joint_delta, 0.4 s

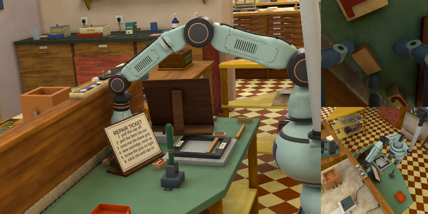R joints -9 56 63 -1 52 -111, 636 106 24, 4 1 -100, -52 86 -1, 66, tips 0 -41 147, 36 21 147, -36 20 147. Torso joints 299. Base. Camera -141 1678 650, 35 -90 -26, -94 -34 -8

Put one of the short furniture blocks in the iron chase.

R500504499500497499501t500500500i500500500m501500501
